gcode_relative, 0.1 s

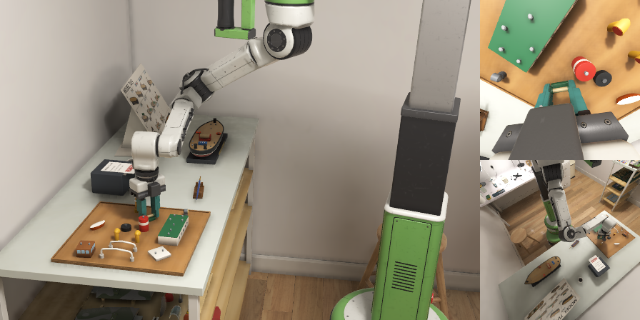R 651 280 868, 0 0 -100, 46 89 0, 34. Base. Camera -148 1606 1692, 33 -86 -39, -93 -37 2

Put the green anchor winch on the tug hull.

G91 G1 X0.6 Y-1.3 Z10.7 A0.0 B0.0 C0.0 S30.9
